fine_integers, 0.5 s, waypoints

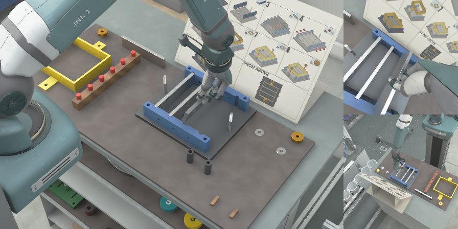R 526 -108 96, -51 8 -86, 84 -15 -52, 0, tips 43 52 116, 20 44 116, 6 40 64. Base. Camera -243 -622 1079, 52 42 -74, 63 -78 0
52646,-10767,9595,-20570,-17330,4924,0,4265,5225,11625,2038,4372,11569,560,4027,6365,0,0,0

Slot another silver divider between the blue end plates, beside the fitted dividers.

52769,-10856,9674,-21158,-17431,4381,0,2072,5739,11666,2019,4077,11408,560,3982,6402,15,-5,0
